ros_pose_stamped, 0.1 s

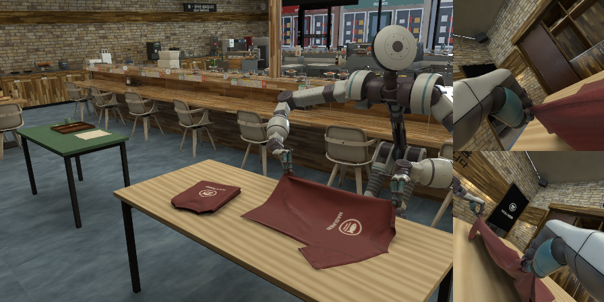R 644 -304 150, 45 56 -70, 44 54 72, 0, tips 21 47 153, 30 63 155, 4 57 153. L 661 299 148, 66 28 -70, -65 -27 -71, 0, tips 20 -47 153, 30 -64 155, 8 -55 151. Base. Camera 2274 883 909, -66 -68 -30, -71 71 -4
right_pose: {position: {x: 0.6441, y: -0.3038, z: 0.1502}, orientation: {x: 0.305, y: 0.869, z: 0.369, w: 0.127}}
right_gripper: {position: 0.0000}
right_thumb: {thumb_x: 0.0214, thumb_y: 0.0475, thumb_z: 0.1534}
right_index: {index_x: 0.0301, index_y: 0.0629, index_z: 0.1550}
right_middle: {middle_x: 0.0043, middle_y: 0.0570, middle_z: 0.1527}
left_pose: {position: {x: 0.6612, y: 0.2992, z: 0.1477}, orientation: {x: -0.768, y: 0.511, z: -0.213, w: 0.321}}
left_gripper: {position: 0.0000}
left_thumb: {thumb_x: 0.0198, thumb_y: -0.0465, thumb_z: 0.1529}
left_index: {index_x: 0.0305, index_y: -0.0638, index_z: 0.1553}
left_middle: {middle_x: 0.0078, middle_y: -0.0547, middle_z: 0.1505}
base: {forward: 0.0000, left: 0.0000, turn_left: 0.000}

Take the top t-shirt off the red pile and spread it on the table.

right_pose: {position: {x: 0.6133, y: -0.3032, z: 0.1236}, orientation: {x: 0.304, y: 0.878, z: 0.351, w: 0.118}}
right_thumb: {thumb_x: 0.0267, thumb_y: 0.0852, thumb_z: 0.1359}
right_index: {index_x: 0.0280, index_y: 0.0358, index_z: 0.1422}
right_middle: {middle_x: 0.0068, middle_y: 0.0479, middle_z: 0.1476}
left_pose: {position: {x: 0.6324, y: 0.3007, z: 0.1221}, orientation: {x: -0.769, y: 0.522, z: -0.206, w: 0.307}}
left_gripper: {position: 0.0005}
left_thumb: {thumb_x: 0.0258, thumb_y: -0.0828, thumb_z: 0.1368}
left_index: {index_x: 0.0280, index_y: -0.0360, index_z: 0.1423}
left_middle: {middle_x: 0.0068, middle_y: -0.0510, middle_z: 0.1478}
base: {forward: 0.0001, left: 0.0000, turn_left: 0.000}
